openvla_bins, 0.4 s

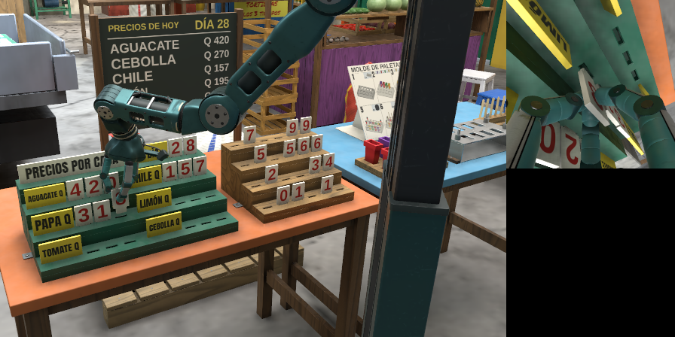R -334 64 1313, -20 96 21, -49 9 -87, 2, tips 0 -7 150, 12 7 152, -6 3 151. Base. Camera 709, 2 -92 -39

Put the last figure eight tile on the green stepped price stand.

127 130 128 128 128 128 2 128 128 128 128 128 128 128 128 128 128 128 128
